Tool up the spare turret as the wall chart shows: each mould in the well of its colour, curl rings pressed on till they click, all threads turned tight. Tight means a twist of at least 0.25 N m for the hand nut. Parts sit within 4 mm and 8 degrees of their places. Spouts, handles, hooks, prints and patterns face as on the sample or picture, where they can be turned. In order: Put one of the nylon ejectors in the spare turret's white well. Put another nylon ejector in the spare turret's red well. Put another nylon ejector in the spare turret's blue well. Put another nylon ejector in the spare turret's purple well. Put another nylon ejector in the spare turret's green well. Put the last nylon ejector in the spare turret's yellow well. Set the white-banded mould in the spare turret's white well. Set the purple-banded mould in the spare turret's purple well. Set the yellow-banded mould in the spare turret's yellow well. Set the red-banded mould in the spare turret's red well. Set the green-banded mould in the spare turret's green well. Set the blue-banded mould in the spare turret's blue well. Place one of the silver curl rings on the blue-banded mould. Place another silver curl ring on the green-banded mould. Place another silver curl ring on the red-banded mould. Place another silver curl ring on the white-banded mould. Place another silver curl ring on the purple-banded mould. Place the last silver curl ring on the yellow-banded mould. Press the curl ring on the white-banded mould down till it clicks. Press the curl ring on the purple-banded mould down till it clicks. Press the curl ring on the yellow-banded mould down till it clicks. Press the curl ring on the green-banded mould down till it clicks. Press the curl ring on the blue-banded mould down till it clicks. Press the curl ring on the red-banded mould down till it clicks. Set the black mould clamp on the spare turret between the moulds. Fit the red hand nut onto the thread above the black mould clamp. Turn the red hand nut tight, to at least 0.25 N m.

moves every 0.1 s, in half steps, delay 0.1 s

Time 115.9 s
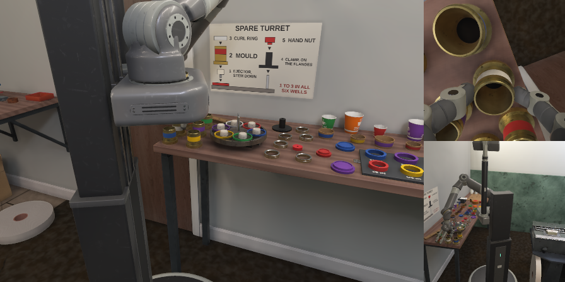C523 R464601541500600500433500574043t500465675i530618662m500532678r470617663e519465494

R507424498i500492506r500492505
R529410497i500492505r500492505e521452452
R556418497i500492505r500492505
R588446497500498500500i500492505r500492505
R610472496i500492505r500492505
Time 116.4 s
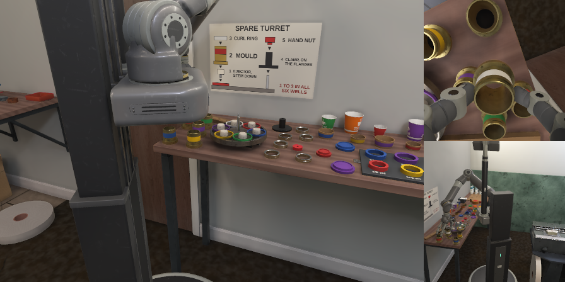C523 R473582541500600501433499574043t500465675i530606671m500532678r470605671e524454484

R623488495498498499500r500491504
R625494494498498499500e550506450
R625496496500498500500
R620496496500498500500
R606498495501498498500
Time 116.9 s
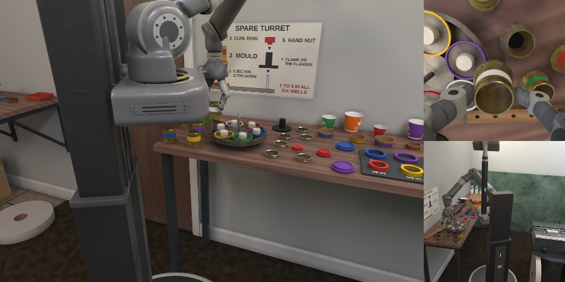C523 R507581540499600500431499572043t500465675i530599675m500532678r470595676e538453468

R584500496501498498500
R556504499
R529508497
R507506498
R500498500
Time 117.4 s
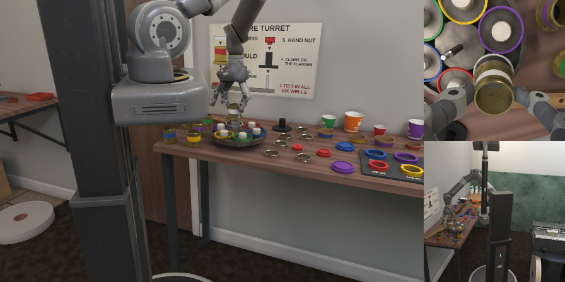C523 R524583539499600500430500571043t500465675i530599675m500532678r470595676e544455462

hold
hold
R498502499
R499510497
R499516497e509516505
